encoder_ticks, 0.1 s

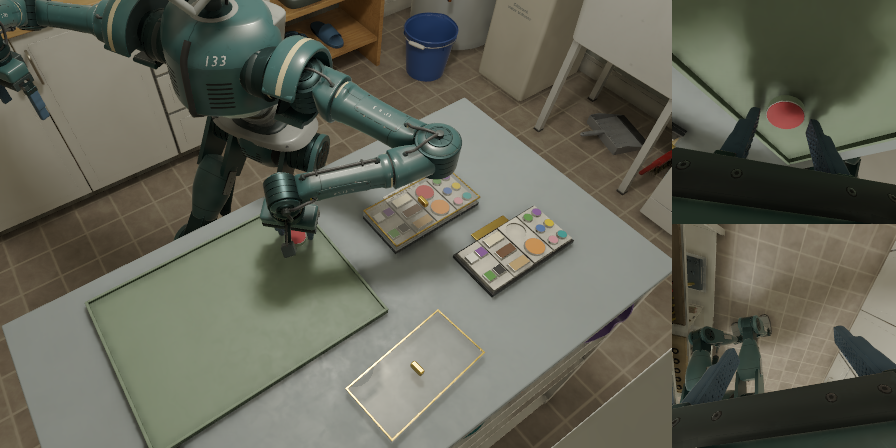R joints 49 82 -22 125 -78 115 -137, 310 -367 170, 0 0 -100, 0 -100 0, 110. L joints 72 85 -79 135 100 -93 67, 246 304 32, -28 -9 -96, 30 -95 0, 54. Torso joints 339. Base. Camera 812 702 958, -54 -28 -79, -47 88 0
2605,2984,1803,3474,1165,3361,486,110,2869,3018,1148,3579,3184,989,2807,54,339,0,0,2048

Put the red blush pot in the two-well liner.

2605,2983,1803,3474,1165,3361,486,110,2860,3017,1142,3578,3171,1000,2805,54,339,0,0,2048
